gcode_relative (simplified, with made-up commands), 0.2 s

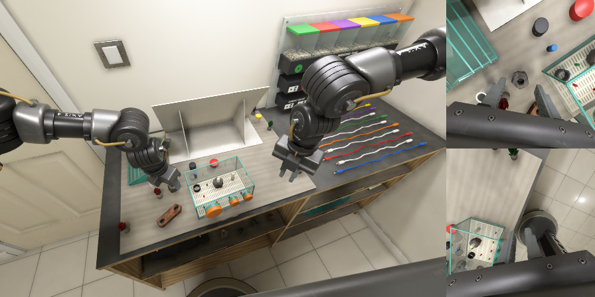R 397 -242 1004, 0 0 -100, -71 -71 0, 19. L 500 120 883, 15 -10 -98, -57 -82 0, 56. Base. Head -9 49. Camera 127 -12 1463, 65 -10 -75, -15 -99 0

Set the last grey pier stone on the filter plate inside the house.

T2 G91 G1 X0.2 Y0.0 Z-14.9
